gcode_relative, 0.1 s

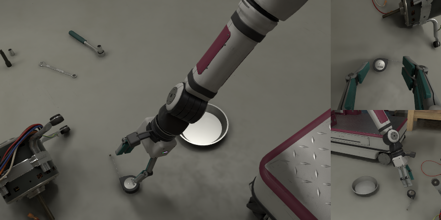R 566 -485 105, 52 -23 -82, -12 -97 19, 73. Camera 703 -84 847, -32 -52 -79, -82 57 -5

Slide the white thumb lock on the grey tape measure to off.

G91 G1 X2.4 Y1.4 Z-7.5 A0.6 B-2.3 C2.5 S72.7
